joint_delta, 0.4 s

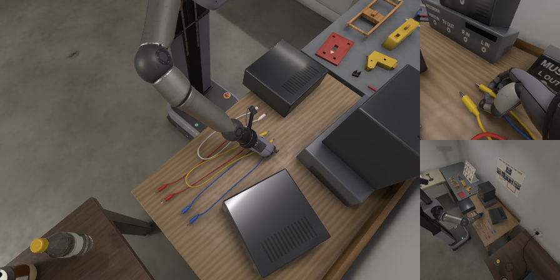R joints 89 58 47 87 26 -4 -73, 534 -208 779, 1 52 -86, 100 0 2, 3, tips 15 27 90, 16 48 91, 5 36 61, -9 34 54. Torso joints 776. Base. Camera 602 -579 1560, -28 29 -92, 74 67 -2

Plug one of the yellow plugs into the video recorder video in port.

R500500500500500500500497t500506498i501495498m500500496r500500497
